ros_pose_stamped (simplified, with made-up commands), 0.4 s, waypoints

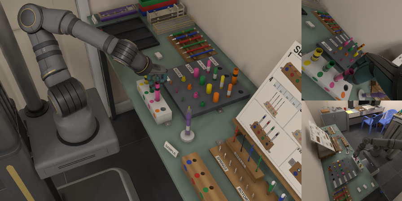R 360 -11 96, 0 1 -100, 100 1 0, 6, tips 13 25 105, 13 51 106, 5 37 57. Base. Camera 57 -767 872, 24 65 -72, 92 -38 -4
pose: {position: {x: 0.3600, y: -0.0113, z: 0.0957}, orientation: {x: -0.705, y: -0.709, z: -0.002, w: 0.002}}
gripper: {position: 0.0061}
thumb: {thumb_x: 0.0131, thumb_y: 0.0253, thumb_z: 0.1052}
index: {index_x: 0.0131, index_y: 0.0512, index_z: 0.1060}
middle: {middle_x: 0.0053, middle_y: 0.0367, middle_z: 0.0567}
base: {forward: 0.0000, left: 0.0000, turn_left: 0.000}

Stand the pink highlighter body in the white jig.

pose: {position: {x: 0.3608, y: -0.0117, z: 0.0905}, orientation: {x: -0.707, y: -0.707, z: -0.001, w: -0.001}}
gripper: {position: 0.0000}
thumb: {thumb_x: 0.0134, thumb_y: 0.0317, thumb_z: 0.1038}
index: {index_x: 0.0139, index_y: 0.0454, index_z: 0.1046}
middle: {middle_x: 0.0053, middle_y: 0.0367, middle_z: 0.0568}
base: {forward: -0.0002, left: -0.0005, turn_left: -0.001}
